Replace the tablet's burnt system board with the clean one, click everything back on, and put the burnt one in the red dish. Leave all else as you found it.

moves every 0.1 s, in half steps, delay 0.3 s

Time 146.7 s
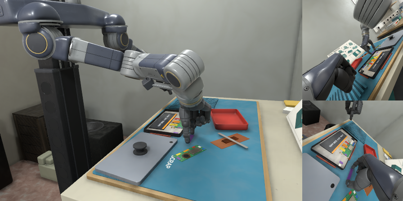C517 R525574391500600500541500591024t515520624i515574626m506543574r490540566l478539560e485526432 L517559462532579447460562568000t521456580i517453624m506456575r490460566l478461560e485534585

Rt500510498i501488498m500500497r500500497l501500497
R496502499t501511498i501489498
Rm500500497r500500497l501500497
Rm500500497r500500497l501500497
Rm500500497
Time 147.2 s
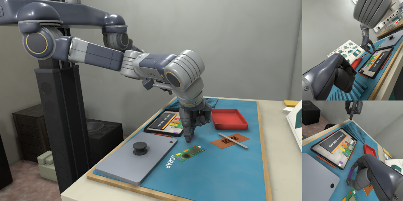C517 R525574391500600500541500591017t515524624i515570625m506543573r490540565l479539559e485526432 L517559462532579447460562568000t521456580i517453624m506456575r490460566l478461560e485534585

Rm500500497r500500497l500500498
R497502498
R497494498m500500497r500501497l500500498
R497484498
R497476500
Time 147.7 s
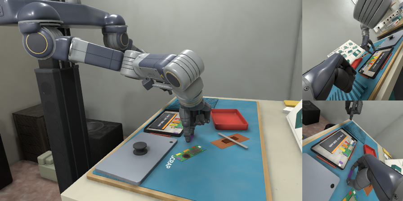C517 R525574391500600500541500591017t515524624i515570625m506543568r490540560l479539554e485526432 L517559462532579447460562568000t521456580i517453624m506456575r490460566l478461560e485534585

R497472500m500501498r500501499l500501499
R497482500
hold
Rm500501499r499501499l500501499
R498498499
